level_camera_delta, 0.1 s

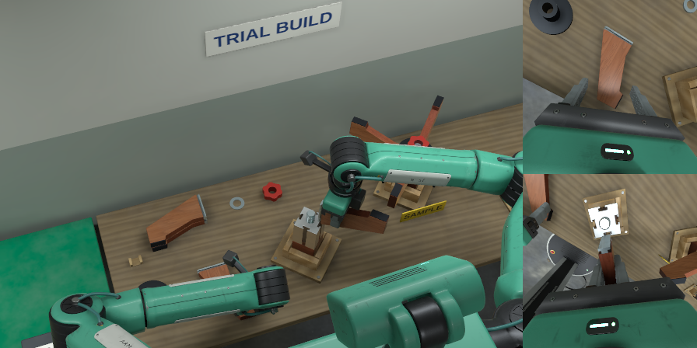R 189 1369 871, 0 100 -1, 44 1 90, 18. L -21 1514 754, -29 89 35, 78 1 62, 80. Base. Camera 2368, 1 81 58, 100 -2 0

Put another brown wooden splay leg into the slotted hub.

R500501500500500500482 L499502500500500501492 B500500500
